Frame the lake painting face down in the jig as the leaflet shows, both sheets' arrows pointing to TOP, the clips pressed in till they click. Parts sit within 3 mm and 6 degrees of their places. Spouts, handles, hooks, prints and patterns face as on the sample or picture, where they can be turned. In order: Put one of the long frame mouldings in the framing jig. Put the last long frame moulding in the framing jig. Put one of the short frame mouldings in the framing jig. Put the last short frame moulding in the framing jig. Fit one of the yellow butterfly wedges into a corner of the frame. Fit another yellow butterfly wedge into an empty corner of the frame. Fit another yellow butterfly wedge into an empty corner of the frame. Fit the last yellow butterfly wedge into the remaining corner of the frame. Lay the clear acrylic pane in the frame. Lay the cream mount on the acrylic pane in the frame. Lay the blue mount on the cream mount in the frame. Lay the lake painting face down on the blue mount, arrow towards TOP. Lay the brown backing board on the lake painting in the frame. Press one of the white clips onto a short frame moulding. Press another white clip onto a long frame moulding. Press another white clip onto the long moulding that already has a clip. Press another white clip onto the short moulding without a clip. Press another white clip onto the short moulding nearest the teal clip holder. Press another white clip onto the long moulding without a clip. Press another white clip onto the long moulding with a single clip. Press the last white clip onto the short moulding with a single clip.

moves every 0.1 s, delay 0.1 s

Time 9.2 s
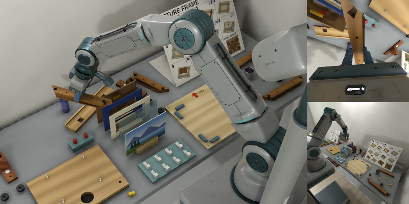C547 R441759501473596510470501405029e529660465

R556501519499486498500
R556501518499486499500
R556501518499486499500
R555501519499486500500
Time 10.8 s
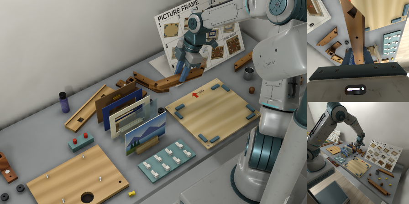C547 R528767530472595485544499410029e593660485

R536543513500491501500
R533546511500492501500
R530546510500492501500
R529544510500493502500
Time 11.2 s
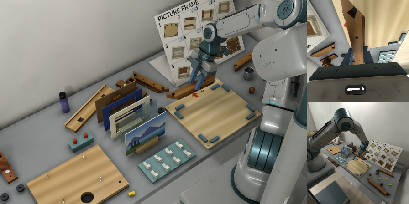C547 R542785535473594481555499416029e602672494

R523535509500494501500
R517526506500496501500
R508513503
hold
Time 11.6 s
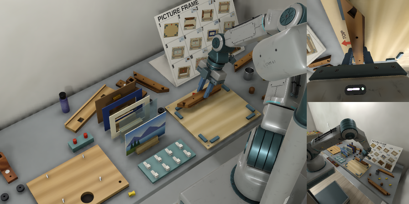C547 R549796537472594479560500420029e607681498

hold
hold
hold
R498505499
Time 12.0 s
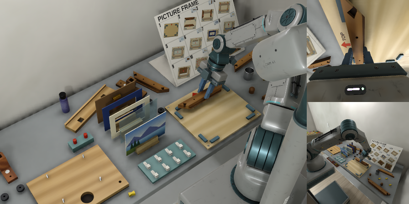C547 R549796537473594480560500420029e606681498

R496509499
R497512499
R499509500
R500505500
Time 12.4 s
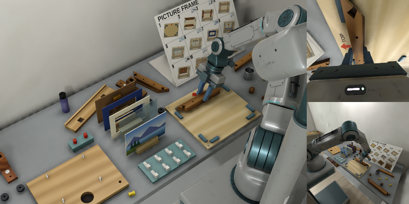C547 R549800537473594480560500420029e605684499

R499502500500500500500
hold
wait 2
R500499500501500500515
hold
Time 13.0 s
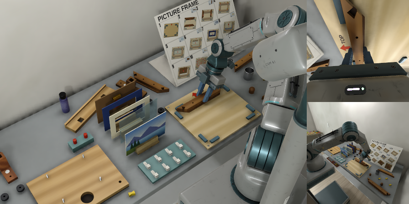C547 R548801537473594480560500420029e605684500

hold
hold
hold
hold
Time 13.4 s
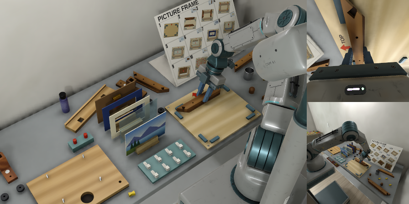C547 R548801537473594481560501420042e605683499

hold
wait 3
R501489500
R505477501
R520468504501501498500
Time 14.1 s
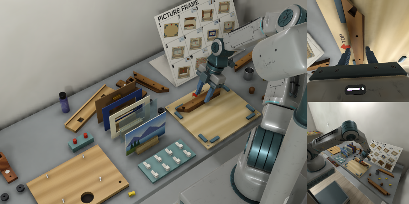C547 R549796537473594481560501420044e606681498

R537468506502501496500
R550474509503500495500
R556483510504500495500
R560492511504501494500
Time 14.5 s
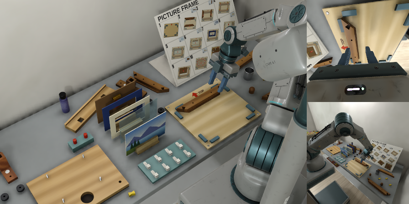C547 R567786540478596485559501419044e612672490

R561497511504501494500
R561500511504501494500
R561501511504500494500
R562502511504500494500
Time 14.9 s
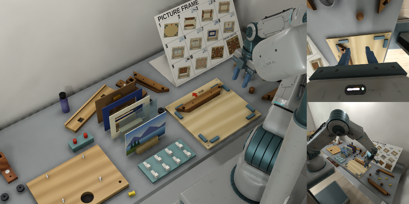C547 R591785545486599490558500419044e619671485

R561502512504501494500
R561504512504501494500
R560506511504501494500
R556515510504501494500e519515498
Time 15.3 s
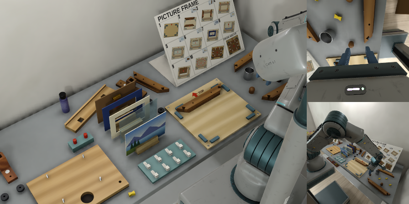C547 R616787549494600496557500418044e626673482

R550523509504500495500
R538525507503500496500
R526521505502500497500
R512512503
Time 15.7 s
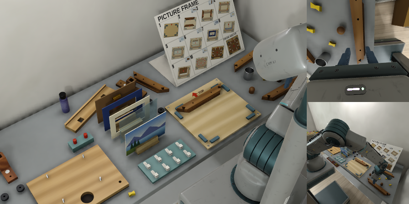C547 R632796552499600500557500418044e632681483

hold
hold
hold
hold
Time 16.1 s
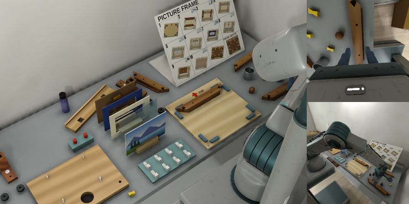C547 R633797552500600500557500418044e632682484

R499508499
R498515498500501500500
R498520498
R499516499
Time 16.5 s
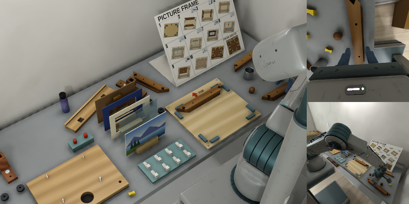C547 R633802552500600500557500418044e632684485

R500510500
R500504500
hold
hold
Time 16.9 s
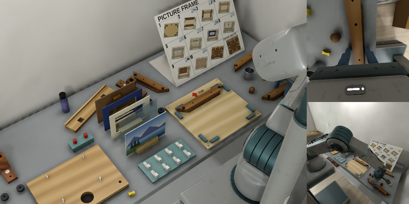C547 R633804552500600500557500418044e632686486

hold
R500499500500500500460
R500499500500500500460
R500500500500500500461
hold
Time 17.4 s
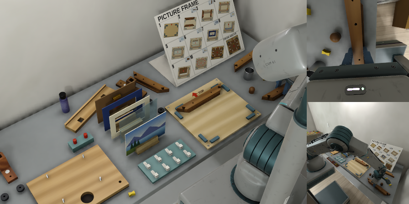C547 R633804552500600500557500418028e632686486

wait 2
R499489500
R498478499500503500500
R493465494501511500500
R487462489500521500500
R482465486500528500500
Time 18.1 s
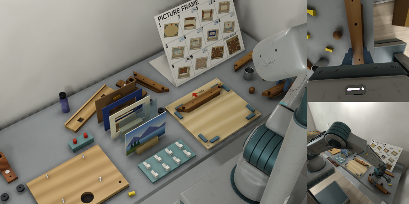C547 R631795550500600501548501413028e629676482

R480473485500530500500
R480482484500531500500
R481489484499531500500
R481495485499531500500
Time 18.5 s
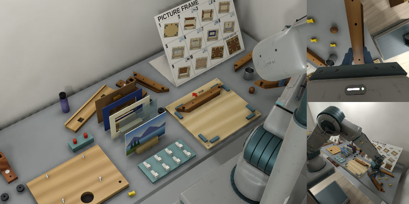C547 R623785544500600501509501400028e620665479

R481498485500531500500
R480499485500532500500
R480499484500532500500
R480499485500531500500
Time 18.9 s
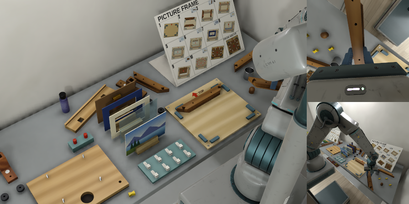C547 R615784538500600501465501406028e611659478

R481500484500531500500
R481500485500531500500
R481500485499531500500
R480499485499531500500
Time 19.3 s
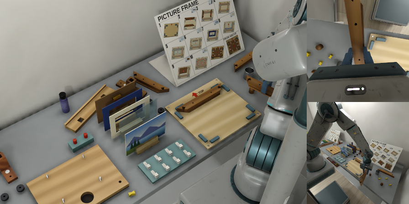C547 R607784532500600501429501429028e602655477

R480499484500531500500
R480499484500531500500
R480500485500532500500
R480500485500532500500
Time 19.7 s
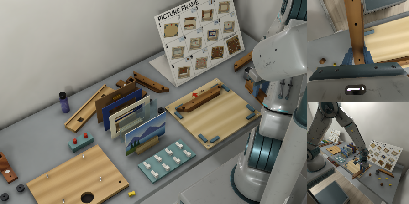C547 R599784526500600501406501465028e593652476

R480500485500531500500
R481499484500531500500
R481500484500531501500
R480502485500531500500
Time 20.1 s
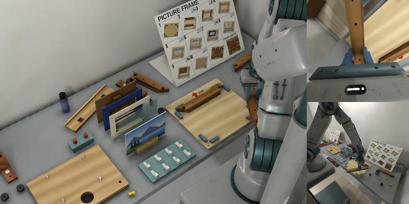C547 R592784520501600501400501509028e585649474

R480504485500531500500
R480511485500531500500
R481517484500531500500
R482523485500531500500
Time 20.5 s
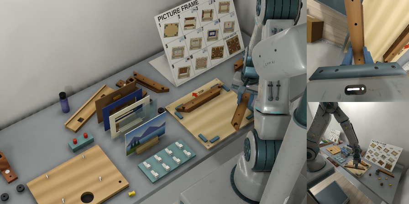C547 R584787514501600501413500550028e576650475

R482525486500529500500
R486522489500523501500
R490516492500516501500
R495508496500509500500
